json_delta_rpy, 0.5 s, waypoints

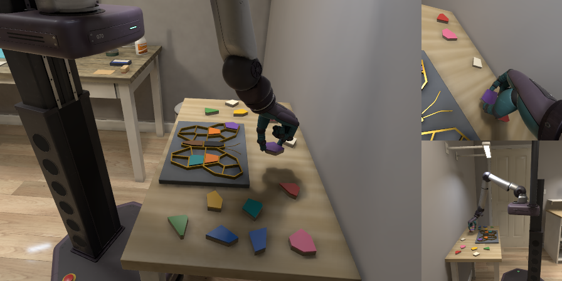R 551 78 71, 1 -1 -100, 72 70 0, 21, tips 15 21 125, 15 69 125, 7 43 67, -9 40 59, -21 40 54. Base. Camera 614 -515 444, -31 78 -54, 93 38 2

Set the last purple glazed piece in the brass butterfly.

{"arm": {"position": {"x": -49.7, "y": -54.1, "z": -0.3}, "rotation": {"roll": 0.2, "pitch": 0.5, "yaw": 38.9}, "grip": 0.06, "thumb": {"thumb_x": 0.8, "thumb_y": 9.6, "thumb_z": -1.4}, "index": {"index_x": 1.1, "index_y": -8.9, "index_z": -1.9}, "middle": {"middle_x": 0.0, "middle_y": 1.0, "middle_z": -4.5}, "ring": {"ring_x": -1.0, "ring_y": 1.7, "ring_z": -2.7}, "little": {"little_x": 0.0, "little_y": 1.0, "little_z": -2.0}}}
